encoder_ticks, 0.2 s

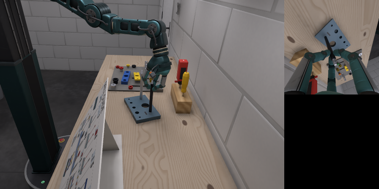R joints 28 60 32 -10 -70 -155, 591 -277 161, -17 22 -96, -59 76 28, 9, tips 0 -12 152, 12 7 152, -11 6 152. Torso joints 791. Base. Camera 499 -1008 547, 6 86 -51, 100 -4 4
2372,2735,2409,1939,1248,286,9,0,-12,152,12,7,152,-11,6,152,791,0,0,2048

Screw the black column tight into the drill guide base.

2370,2740,2400,1834,1166,615,0,0,0,146,-2,-1,144,3,-2,144,791,0,0,2048
